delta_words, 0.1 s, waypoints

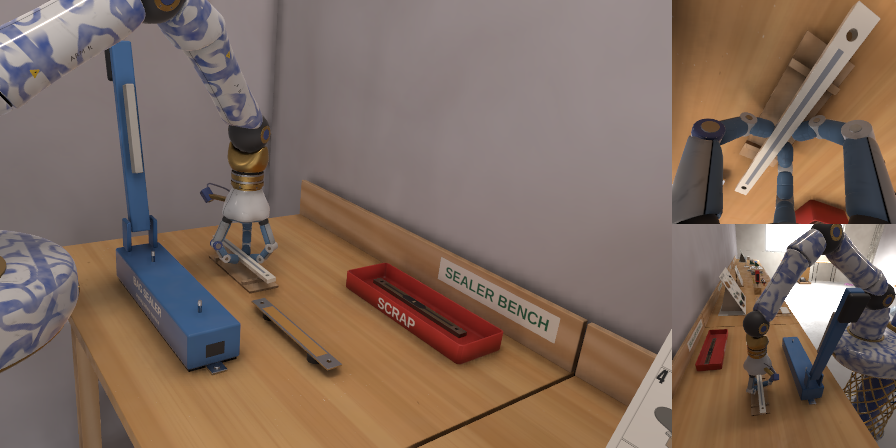R -137 464 1055, 0 100 0, 82 0 57, 20, tips 0 -20 133, 14 10 131, -14 10 131. Base. Camera 490, 3 33 94, 100 -9 0

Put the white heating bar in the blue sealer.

R left 3 up 54 near 7 ccw 1 close 15t500506498i497497498m504497498 B500500500
